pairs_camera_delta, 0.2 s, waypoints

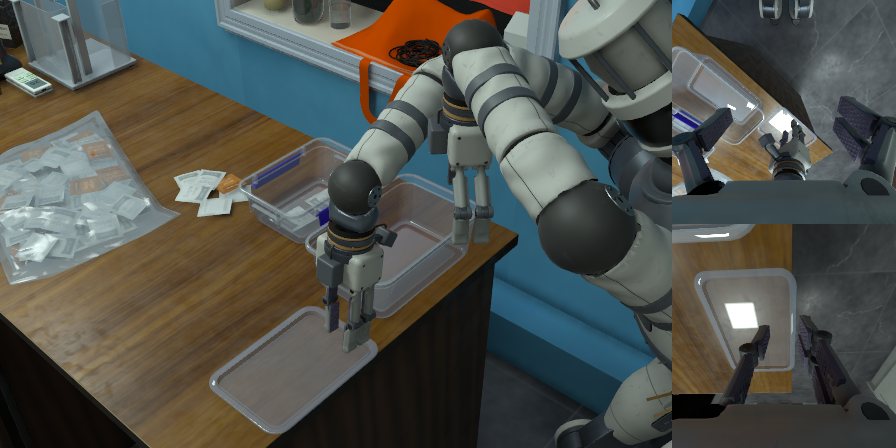R 11 148 1180, -5 84 54, 70 42 -58, 36. L 166 -17 1088, 4 79 61, 3 61 -79, 120. Camera 1671, -4 -79 -61

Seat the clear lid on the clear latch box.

R: position x=+8 y=+27 z=+7 rotation rx=-0.9 ry=-1.9 rz=-1.2 | L: position x=+0 y=+0 z=+0
